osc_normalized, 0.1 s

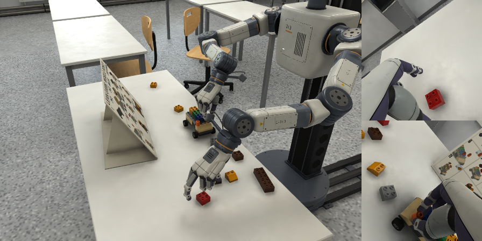R 581 73 840, 0 0 -100, 94 33 0, 3, tips 16 35 124, 16 60 125, 6 45 63, -10 43 56, -22 41 51. L 765 391 819, 0 0 -100, -98 -19 0, 96, tips 15 13 123, 24 -104 125, 6 -106 125, -10 -41 66, -22 -39 60. Base. Camera 1066 959 1455, -32 -78 -53, -92 39 -2

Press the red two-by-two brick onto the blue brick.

[-0.006, 0.001, -0.006, 0.000, 0.000, 0.000, 1.00, 0.000, 0.000, 0.000, 0.000, 0.000, 0.000, 0.000, 0.000, 0.000, 0.000, 0.000, 0.000, 0.000, 0.000, 0.000, 0.000, 0.001, 0.006, 0.000, 0.000, 0.000, -0.75, 0.000, 0.000, 0.000, 0.000, 0.000, 0.000, 0.000, 0.012, 0.000, 0.000, 0.000, 0.000, 0.000, 0.000, 0.000, 0.000, 0.000, 0.000]
